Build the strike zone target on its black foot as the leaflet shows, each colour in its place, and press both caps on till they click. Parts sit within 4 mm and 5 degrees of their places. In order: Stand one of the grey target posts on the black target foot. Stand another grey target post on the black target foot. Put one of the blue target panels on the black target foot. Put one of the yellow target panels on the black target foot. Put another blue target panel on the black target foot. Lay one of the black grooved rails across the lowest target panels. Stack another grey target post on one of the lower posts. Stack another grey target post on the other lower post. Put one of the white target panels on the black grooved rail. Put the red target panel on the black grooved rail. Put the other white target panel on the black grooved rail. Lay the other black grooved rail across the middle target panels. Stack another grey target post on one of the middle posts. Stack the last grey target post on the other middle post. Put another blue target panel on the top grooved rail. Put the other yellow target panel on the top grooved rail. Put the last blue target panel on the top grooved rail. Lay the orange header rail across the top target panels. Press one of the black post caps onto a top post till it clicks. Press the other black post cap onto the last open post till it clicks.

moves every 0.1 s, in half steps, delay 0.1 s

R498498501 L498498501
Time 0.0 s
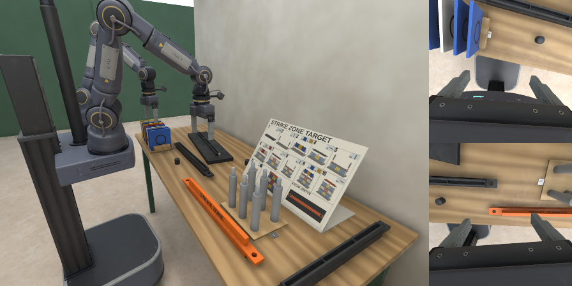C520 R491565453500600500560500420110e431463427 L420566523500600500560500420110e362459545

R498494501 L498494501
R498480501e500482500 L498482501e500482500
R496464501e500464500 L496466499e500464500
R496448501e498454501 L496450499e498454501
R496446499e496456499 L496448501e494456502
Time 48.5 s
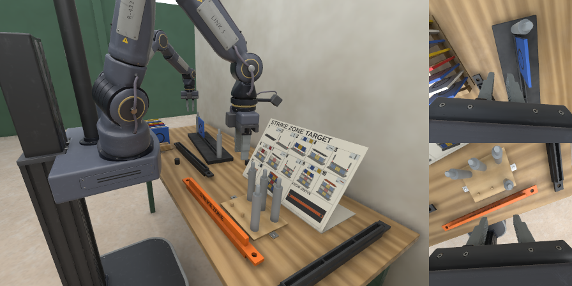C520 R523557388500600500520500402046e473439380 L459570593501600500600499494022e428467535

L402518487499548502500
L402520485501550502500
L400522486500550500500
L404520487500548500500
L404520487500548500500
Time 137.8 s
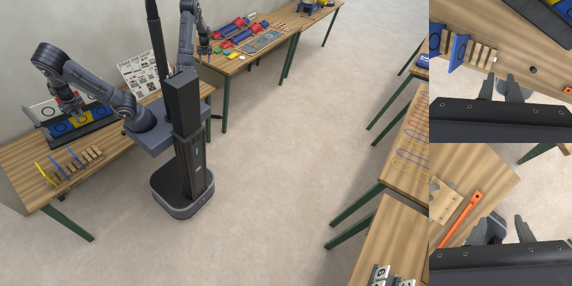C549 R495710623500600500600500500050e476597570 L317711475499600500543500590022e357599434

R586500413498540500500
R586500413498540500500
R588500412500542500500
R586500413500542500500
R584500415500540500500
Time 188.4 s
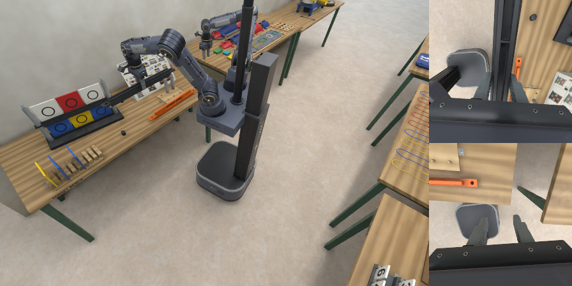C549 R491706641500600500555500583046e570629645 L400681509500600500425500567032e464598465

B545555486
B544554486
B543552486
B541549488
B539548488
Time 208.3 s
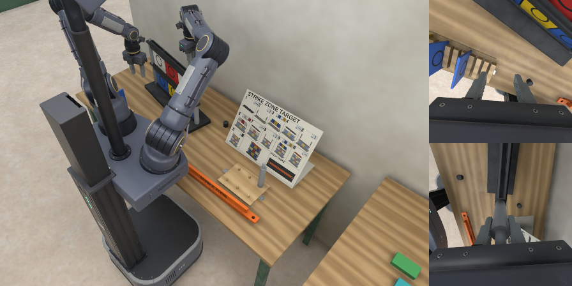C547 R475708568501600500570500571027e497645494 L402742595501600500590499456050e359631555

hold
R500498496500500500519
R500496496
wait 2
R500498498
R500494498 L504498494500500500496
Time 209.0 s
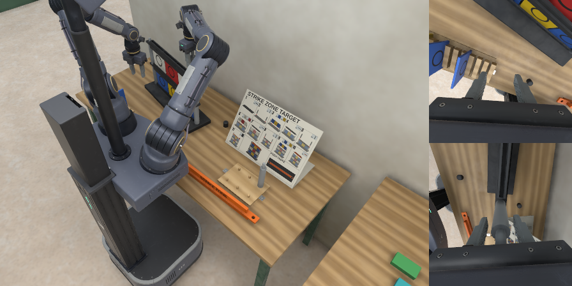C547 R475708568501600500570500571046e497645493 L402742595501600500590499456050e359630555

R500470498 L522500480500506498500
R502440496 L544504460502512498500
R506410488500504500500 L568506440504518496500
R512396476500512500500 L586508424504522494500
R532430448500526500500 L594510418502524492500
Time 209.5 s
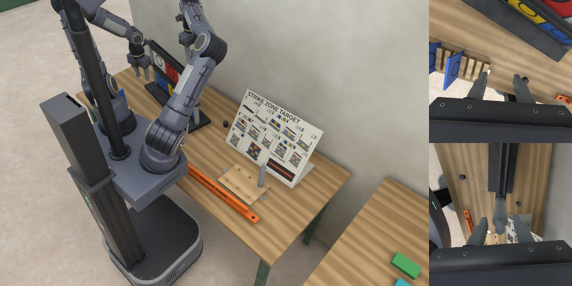C547 R476697568501600500571500570046e495643492 L411743588502600501586499449046e361631556

R552480420500542500500 L594510416502524492500
R564518404500550500500 L596510416502524494500e548520548
R564534398500552500500 L598508414502524494500e562524552
R564542400500554500500 L596510416502524492500e576526548
R562542400500552500500 L596510418504524492500e588524536
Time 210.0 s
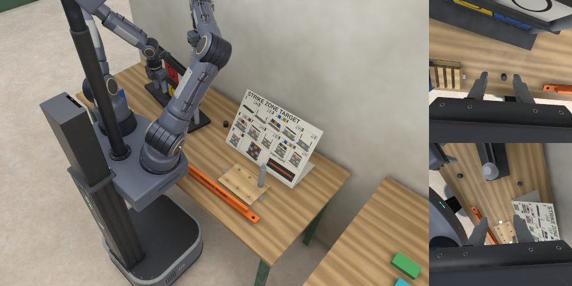C547 R488692549500600500591500541046e499634471 L436745567508600502573496431046e373635567

R562542398500552500500 L596510416504526492500e600526528
R560542400500552500500 L594510416502526494500e604528518
R558542398500552500500 L594510416502524494500e608528508
R554542394500552500500 L594510418502524492500e608530498
R550540390500552500500 L596510416502524492500e608532488
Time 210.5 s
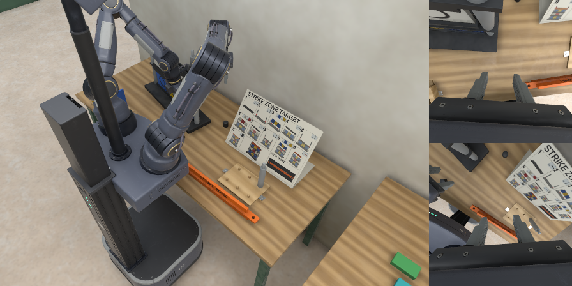C547 R506705520500600500599500489046e493627443 L464749543515599503553494415046e405643573

R546540390500552500500 L594510416502524492500e604534478
R544542386498552500500 L596510416504526492500e602536470
R540540384498550500500 L596508418504526492500e596536464
R534540384500550500500 L596510418502524492500e592540458
R530538384500548500500 L592510418502524492500e584542454
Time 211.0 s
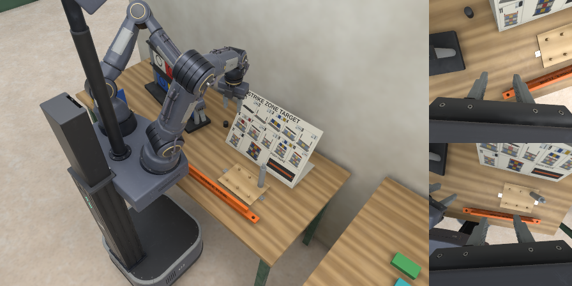C547 R519716491500600500584500445046e480623429 L489752522521598501532494406046e431652564

R526538384500548500500 L592510418502526492500e580544450
R524538380498548500500 L594508418502526492500e576546444
R520536380498546500500 L594508418502524492500e570548440
R516536380498546500500 L596508418502524492500e566554434
R514536380500546498500 L596508418504526492500e562556428
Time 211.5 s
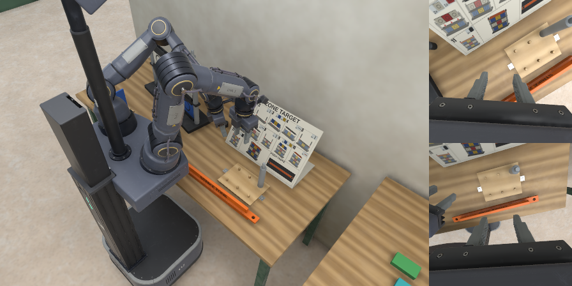C547 R526726460499600500553501415046e471622426 L514755500526596498510495401046e451665549

R516536378500546498500 L596508418504526492500e556558424
R516534382498544500500 L592508420502524492500e550560420
R516536384498544500500 L592508420502524492500e542566414
R516536384498544500500 L592508420502524492500
R514532390500540500500 L586506426502522492500
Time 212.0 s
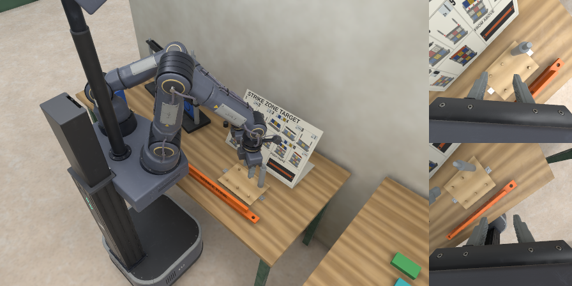C547 R531736428499600501514501401046e476623427 L540758479531595494487498401046e464682526

R510526410500534498500 L570502440502518492500
R506518434498526498500 L550502456502514494500
R502508464498514500500 L528498478500508496500
R500502488
L500496502
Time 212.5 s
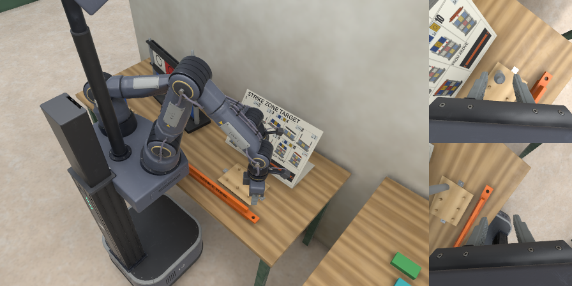C547 R534742410499600501490501400046e483625426 L554759466533594492475500403046e466693509

hold
hold
hold
R496498502
R494498504 L496496502
hold
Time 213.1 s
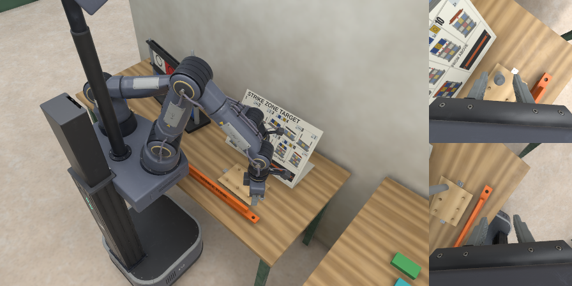C547 R533742411499600500491500400046e483625426 L554759467533594491475500403046e466693509

hold
L496498500
hold
L496504500
L496528500
L494554500
L494576500
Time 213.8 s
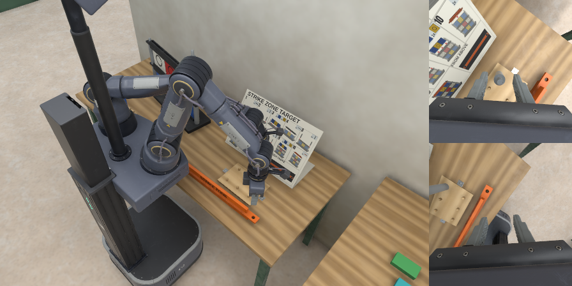C547 R533742411499600500491500400046e483625426 L554761467534594491475500403046e466694509

L496582500
L496576500
L496556500500500500472
L496530500
L496510500
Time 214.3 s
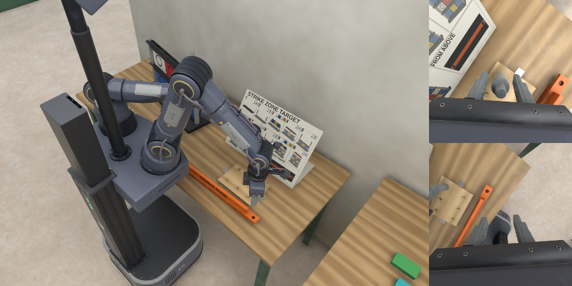C547 R533742411499600500491500400046e483625426 L553780467533594491475500403046e466705506

L498498500500500498500
hold
hold
hold
hold
L496470500
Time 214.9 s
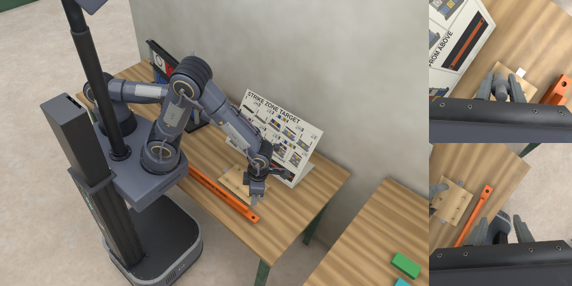C547 R533742411499600500491500400046e483625426 L553782467534594491475500403027e466706506

L496438502e504464518
L490404508e502436536
L476390516500496500500e498418552
L456390534500492500500
L436408550500490502500
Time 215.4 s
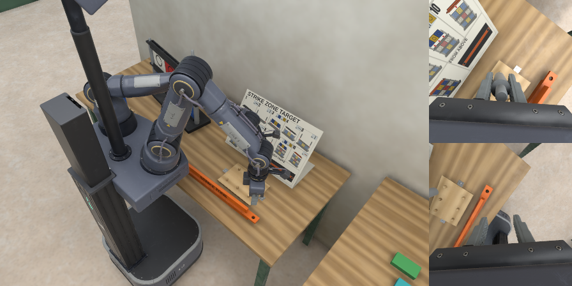C547 R533742411499600500491500400046e483625426 L549760470534594492478500403027e465688518

L420430568500488500500
L408448576500486500500
L402462580500484502500e448420592
L404466576500484502500e444434582
L404466578500484502500e436436576
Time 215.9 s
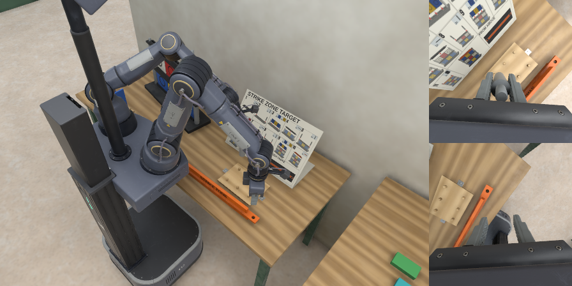C547 R533742411499600500491500400046e483625426 L529747487535594496489500401027e456668538

L404466576500486502500e430436568
L402466580500484502500e422438564
L404468578500484500500e418442556
L402466582500484500500e406444554
L406466582500484502500e402450548
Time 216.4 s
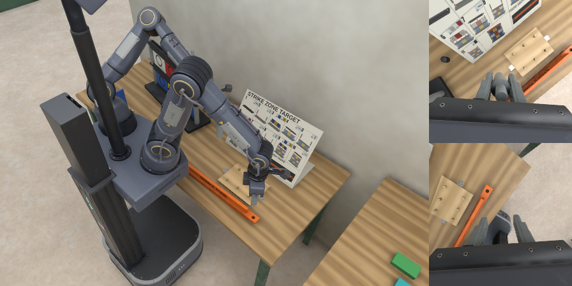C547 R533742411499600500491500400046e483625426 L504738507536593501502500400027e437651556

L408466584500484502500e394454542
L410466586500484502500e388458534
L414466588500484500500e382460526
L416466592500484500500e376464518
L418466594500484500500
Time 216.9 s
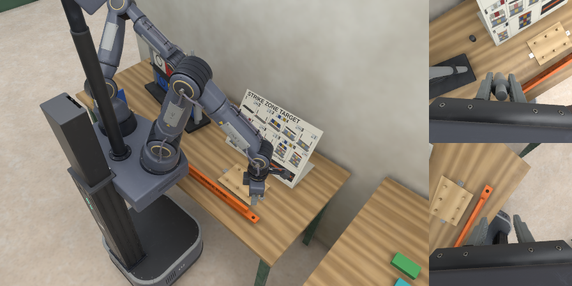C547 R533742411499600500491500400046e483625426 L481730530535594506517500401027e408639566

L420466594500484500500
L424466596500484500500
L426466600500486500500
L430466600500486500500
L430466604500484502500e420480442
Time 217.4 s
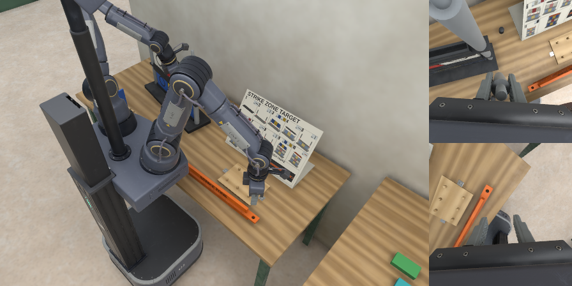C547 R533742411499600500491500400046e483625426 L459720558534594511531500405027e370629557

L434466606500484502500e442482444
L438468608500484500500
L440468608500486500500
L442468608502486500500
L444466614502484500500
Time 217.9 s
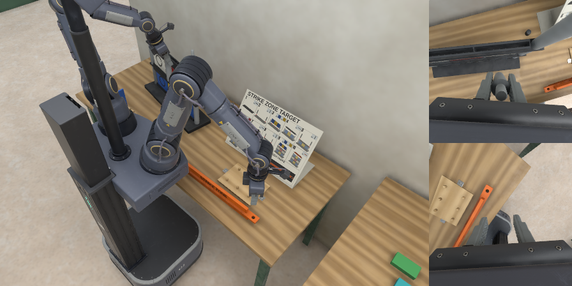C547 R533742411499600500491500400046e483625426 L443712586532594515544499410027e361625545

L448468612500486500500
L448468614500486500500
R498498500 L450470612502486500500
L450468614502484500500e488526546
L452470612500484500500
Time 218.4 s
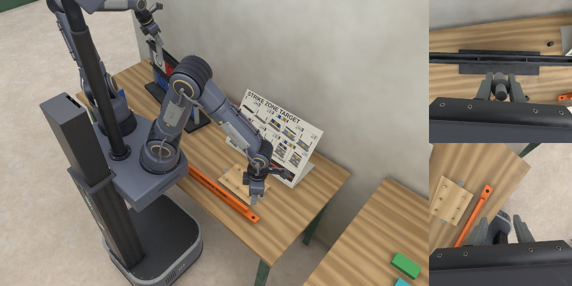C547 R533742411499600500491500400046e483625426 L430704615530594519555499417027e359629551

L450468614500484500500
L450468614502486500500
L450468612502486500500
L452470612502486500500
L452476610500486500500
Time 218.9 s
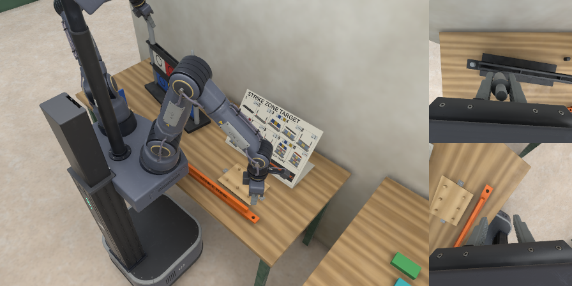C547 R533742411499600500491500400046e483625426 L419697642527594522565499424027e358636564

L456488602500486500500
L470514566502490500500
L486534530e496524522
L494526506
hold
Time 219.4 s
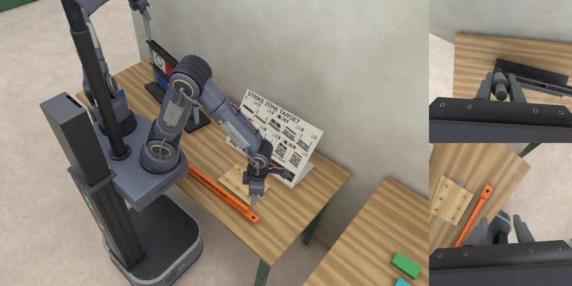C547 R533742411499600500491500400046e483625426 L411700660525594524571499430027e360646576

L500498498
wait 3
L500498496
hold
L500498496
hold
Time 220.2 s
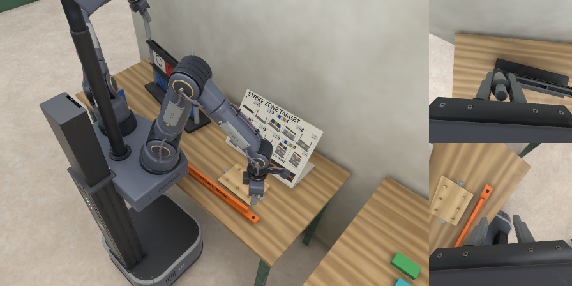C547 R533742411499600500491500400046e483625426 L411700660525594525571499430027e360647577

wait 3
L500498500
L502502500
L502506500
L500508498
L498508498
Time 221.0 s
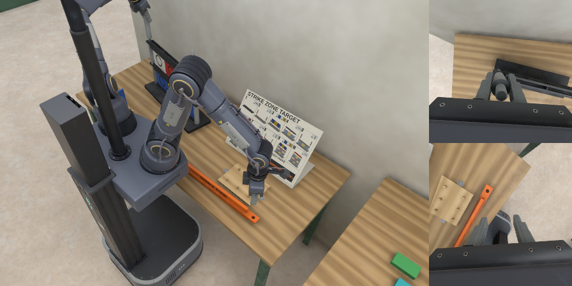C547 R533742411499600500491500400046e483625426 L412701661525594524571499430027e360647577

L498508498
L498508498
L498508498
L500508496
L500508496
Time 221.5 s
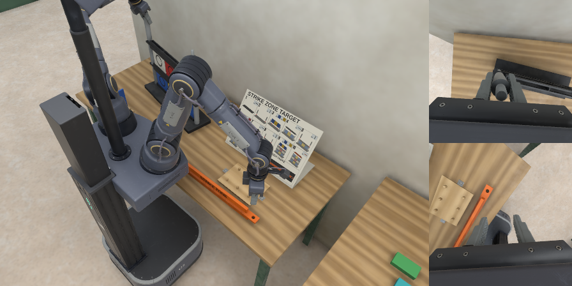C547 R533742411499600500491500400046e483625426 L412704661525594525571499430027e359648577

L498506498
L498506498
L500508498
L500508498
L498508498
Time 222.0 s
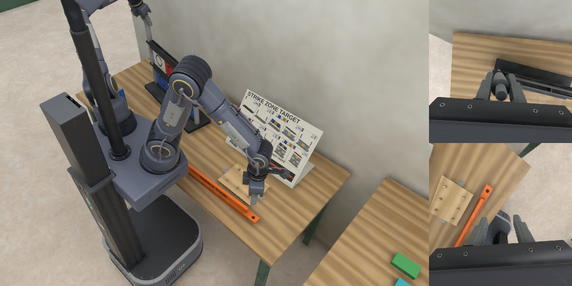C547 R533742411499600500491500400046e483625426 L412706661525594525571499430027e359648577

L498506498
hold
hold
L498504498500500500519
hold
hold
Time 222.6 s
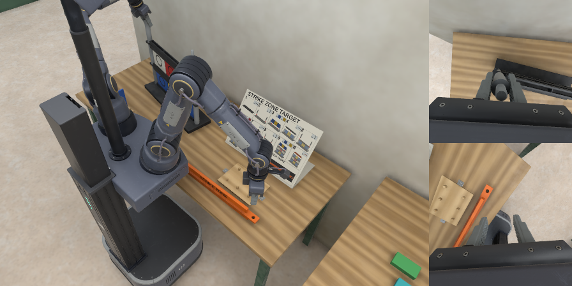C547 R533742411499600500491500400046e483625426 L412707660525594525571500430027e359648577

hold
hold
L500492498
L500472498
L498444498
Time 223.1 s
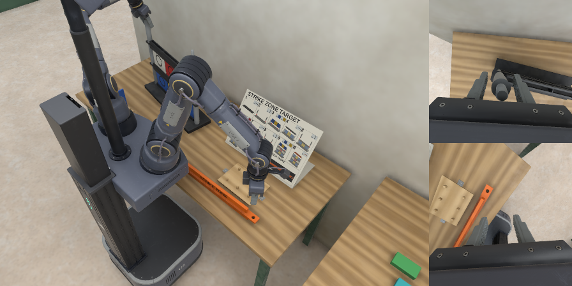C547 R533742411499600500491500400046e483625426 L412706661525594525571500430046e359648577

L494414494
L488404486498500502476
L470446460494500504500
L448502434492500508500e464466448
L436544422492500508500
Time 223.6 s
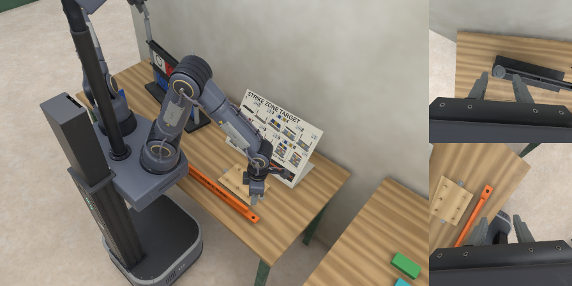C547 R533742411499600500491500400046e483625426 L408691655523595522571499430037e361643573

L438566420492500508500
L440576422490500508500
L442574424490500508500
L440574424492500508500
L438574422492500510500
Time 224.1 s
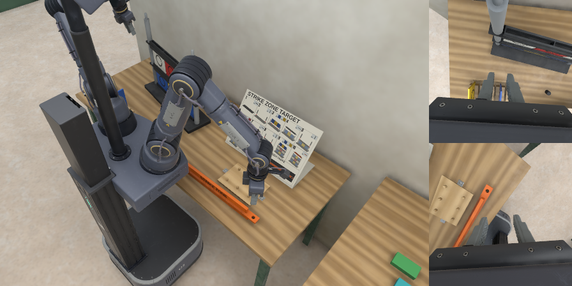C547 R533742411499600500491500400046e483625426 L390711633515598515571500430022e353632554

L438574424490500510500
L442572426490500508500
L440576424490500508500
L442574424492500508500
L442574426492500508500
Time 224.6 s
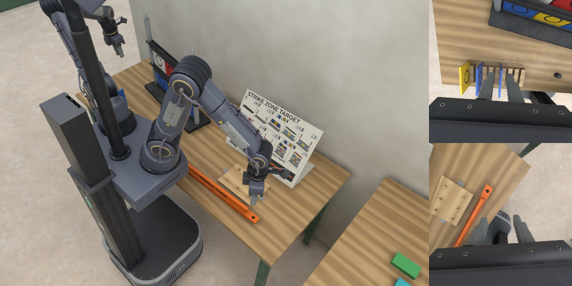C547 R533742411499600500491500400046e483625426 L377729615508599507571499430022e354629547

L442578426492500508500
L448584434492500508500e478514512
L456594444494500506500e466528530
L468600460496500504500e460542548
L478600474496500504500
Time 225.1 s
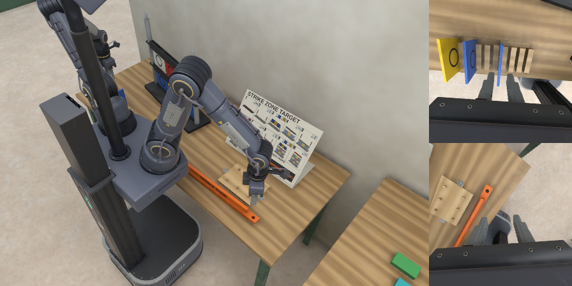C547 R533742411499600500491500400046e483625426 L363754598502600501571500430022e348633552

L490586484
L496560494
L500532498
L500510498
hold
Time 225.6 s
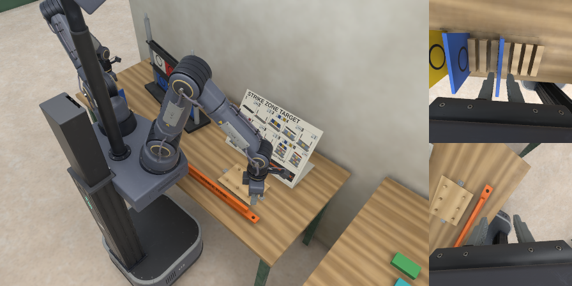C547 R533742411499600500491500400046e483625426 L362768596501600500571499430022e344641561

hold
L498518504
L500538506
L500548504
L500540502500500500478
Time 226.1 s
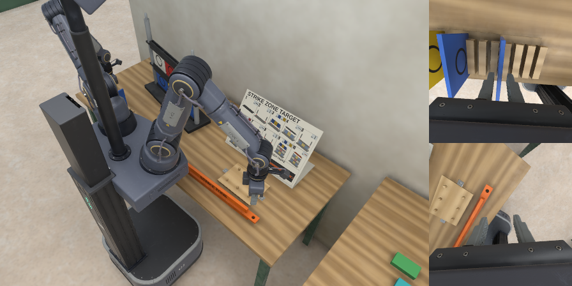C547 R533742411499600500491500400046e483625426 L362773596501600500571499430022e343644564

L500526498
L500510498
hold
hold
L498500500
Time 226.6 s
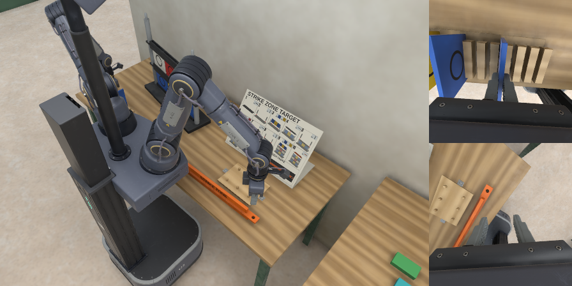C547 R533742411499600500491500400046e483625426 L362778596501600500571499430008e343648569

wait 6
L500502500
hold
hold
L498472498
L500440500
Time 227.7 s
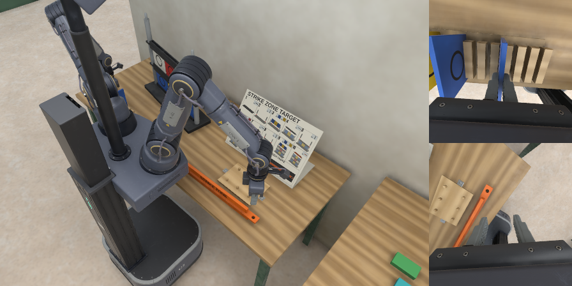C547 R533742411499600500491500400046e483625426 L362778596501600500571499430007e343648569

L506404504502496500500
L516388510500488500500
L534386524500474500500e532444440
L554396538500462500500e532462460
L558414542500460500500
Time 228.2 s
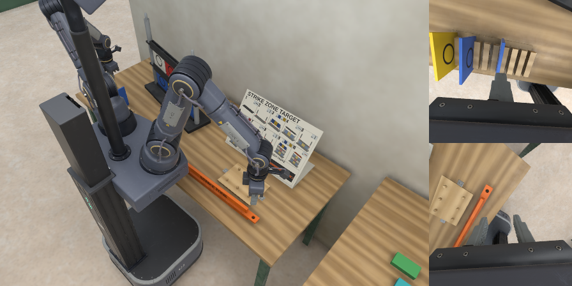C547 R533742411499600500491500400046e483625426 L366752600500600501580500440000e349634554

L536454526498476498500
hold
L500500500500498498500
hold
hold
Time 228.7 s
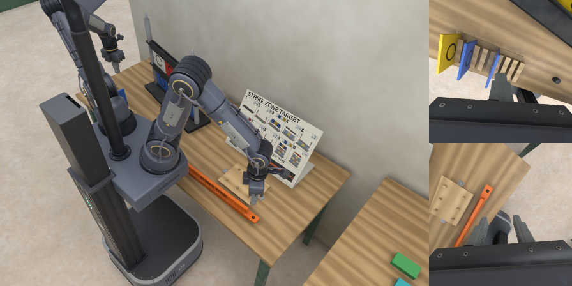C547 R533742411499600500491500400046e483625426 L373744605501600500588499452000e352631552

hold
L490514492500508500522
L480532484500516500500
L468554476500524500500
L460566470500530500500
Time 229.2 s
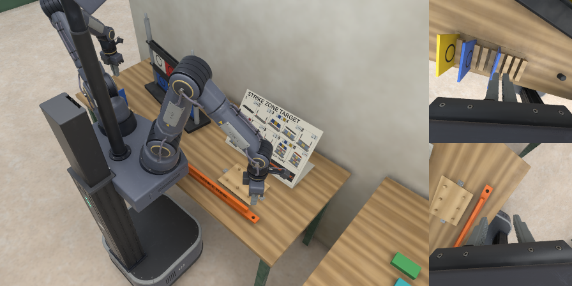C547 R533742411499600500491500400046e483625426 L369750602501600500583499444021e350633553

L460574470500530502500
L468570474500524502500
L482560482500516500500
L490544492502508500500
L496524498
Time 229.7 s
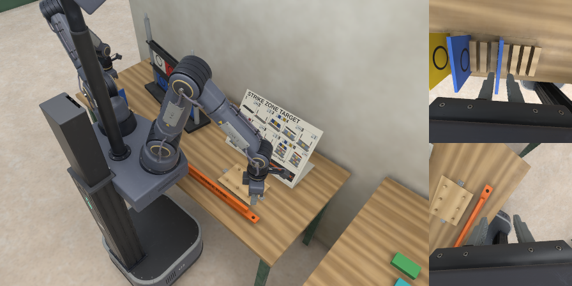C547 R533742411499600500491500400046e483625426 L363766597500600500571499430022e345639560

hold
hold
hold
hold
L498520500
L498540502
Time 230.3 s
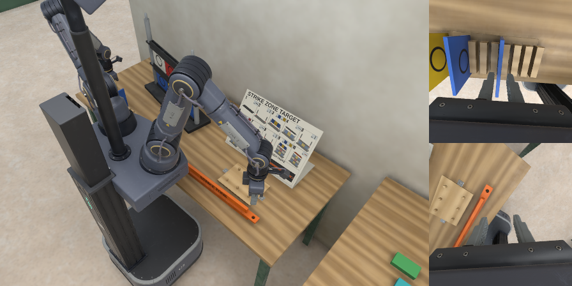C547 R533742411499600500491500400046e483625426 L362769597500600500571500429022e344642563

L498548502e488538534
L498542502500500500478
L498526500
L500510500
L500502498
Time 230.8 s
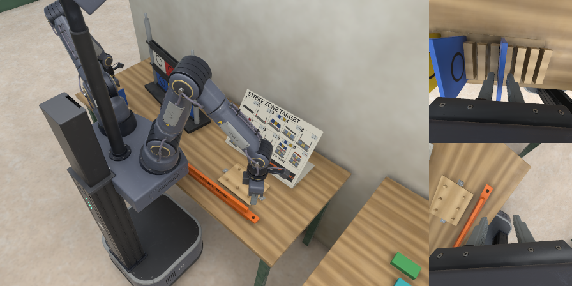C547 R533742411499600500491500400046e483625426 L362778597500600500571500429019e343649569

hold
hold
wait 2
L498472498
L500438500
L506404506500494500500
